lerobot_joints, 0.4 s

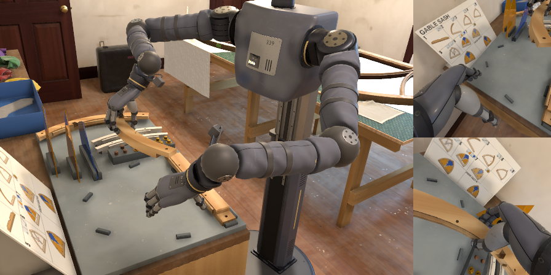R joints 74 56 -87 122 41 -79 80, 510 -214 197, 0 -1 -100, 99 -15 0, 37, tips 17 17 126, 20 69 126, 2 69 127, -10 40 66, -22 39 59. L joints 58 35 -47 65 92 -78 -25, 611 197 193, -31 -22 -93, -66 75 4, 96, tips 15 12 123, 21 -106 124, 4 -106 125, -13 -107 122, -28 -104 102. Torso joints 829. Base. Camera 1055 768 761, -60 -65 -47, -75 66 3
{"right_j1.pos": 74.2, "right_j2.pos": 55.9, "right_j3.pos": -86.6, "right_j4.pos": 122.4, "right_j5.pos": 40.9, "right_j6.pos": -78.8, "right_j7.pos": 80.0, "right_grip.pos": 38, "right_thumb_x.pos": 16.9, "right_thumb_y.pos": 17.4, "right_thumb_z.pos": 126.3, "right_index_x.pos": 20.2, "right_index_y.pos": 69.2, "right_index_z.pos": 125.7, "right_middle_x.pos": 2.3, "right_middle_y.pos": 69.3, "right_middle_z.pos": 127.0, "right_ring_x.pos": -10.2, "right_ring_y.pos": 40.0, "right_ring_z.pos": 66.1, "right_little_x.pos": -21.7, "right_little_y.pos": 38.7, "right_little_z.pos": 59.5, "left_j1.pos": 58.5, "left_j2.pos": 35.5, "left_j3.pos": -46.8, "left_j4.pos": 65.4, "left_j5.pos": 91.6, "left_j6.pos": -77.7, "left_j7.pos": -24.8, "left_grip.pos": 100, "left_thumb_x.pos": 15.1, "left_thumb_y.pos": 12.0, "left_thumb_z.pos": 123.1, "left_index_x.pos": 21.1, "left_index_y.pos": -105.7, "left_index_z.pos": 124.2, "left_middle_x.pos": 4.0, "left_middle_y.pos": -106.2, "left_middle_z.pos": 125.3, "left_ring_x.pos": -12.5, "left_ring_y.pos": -106.9, "left_ring_z.pos": 121.5, "left_little_x.pos": -28.1, "left_little_y.pos": -104.4, "left_little_z.pos": 102.2, "t1.pos": 829.0, "forward.pos": 0.0, "left.pos": 0.0, "turn_left.pos": 0.0}

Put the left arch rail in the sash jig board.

{"right_j1.pos": 75.0, "right_j2.pos": 41.6, "right_j3.pos": -89.2, "right_j4.pos": 113.0, "right_j5.pos": 42.6, "right_j6.pos": -67.5, "right_j7.pos": 65.3, "right_grip.pos": 23, "right_thumb_x.pos": 17.3, "right_thumb_y.pos": 34.3, "right_thumb_z.pos": 123.8, "right_index_x.pos": 20.0, "right_index_y.pos": 55.7, "right_index_z.pos": 122.2, "right_middle_x.pos": 2.7, "right_middle_y.pos": 64.3, "right_middle_z.pos": 125.6, "right_ring_x.pos": -10.4, "right_ring_y.pos": 39.9, "right_ring_z.pos": 66.8, "right_little_x.pos": -21.4, "right_little_y.pos": 38.7, "right_little_z.pos": 59.3, "left_j1.pos": 58.5, "left_j2.pos": 35.5, "left_j3.pos": -46.8, "left_j4.pos": 65.5, "left_j5.pos": 91.7, "left_j6.pos": -77.7, "left_j7.pos": -24.8, "left_grip.pos": 100, "left_thumb_x.pos": 15.1, "left_thumb_y.pos": 12.0, "left_thumb_z.pos": 123.1, "left_index_x.pos": 21.1, "left_index_y.pos": -105.7, "left_index_z.pos": 124.2, "left_middle_x.pos": 4.0, "left_middle_y.pos": -106.2, "left_middle_z.pos": 125.3, "left_ring_x.pos": -12.5, "left_ring_y.pos": -106.9, "left_ring_z.pos": 121.5, "left_little_x.pos": -28.1, "left_little_y.pos": -104.4, "left_little_z.pos": 102.2, "t1.pos": 828.8, "forward.pos": 0.0, "left.pos": 0.0, "turn_left.pos": 0.0}
